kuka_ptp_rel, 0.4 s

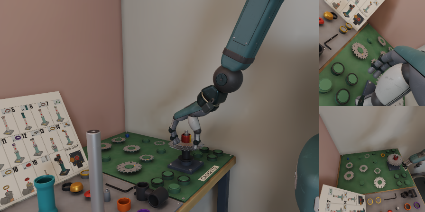R joints 4 13 143 -16 -2, 473 -17 134, 5 -3 -100, 100 -4 5, 52, tips 15 13 124, 21 79 126, 4 79 125. Torso joints 646. Base. Camera 91 632 405, 58 -79 -20, -81 -59 -1

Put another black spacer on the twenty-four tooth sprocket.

PTP_REL {A1 0.52, A2 12.70, A3 -1.78, A4 -9.70, A5 1.38}
GRIP(42.5)
SET_thumb({thumb_x 0.1, thumb_y 4.0, thumb_z 0.0})
SET_index({index_x 0.0, index_y -1.8, index_z 0.0})
SET_middle({middle_x 0.1, middle_y -2.6, middle_z 0.1})
